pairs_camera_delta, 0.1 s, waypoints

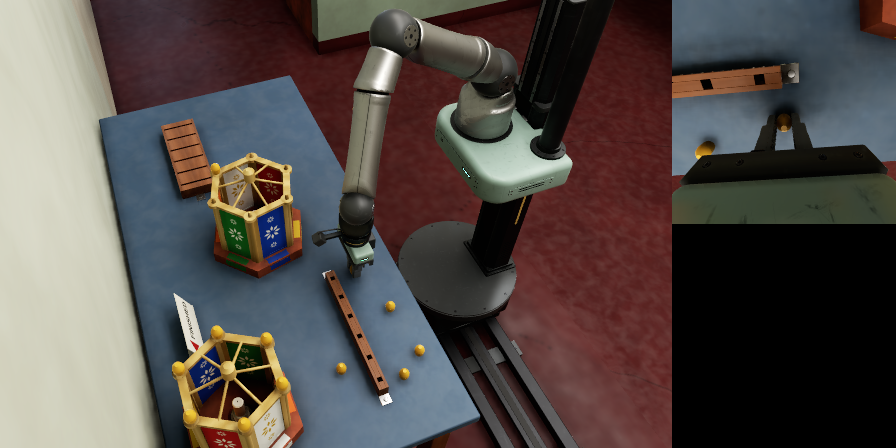R 44 107 1461, 0 64 77, -36 -71 60, 21. Camera 1202, 0 -64 -76

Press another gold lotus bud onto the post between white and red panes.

position x=+0 y=+0 z=+0 rotation rx=-0.1 ry=+0.3 rz=-0.3 grip=-20
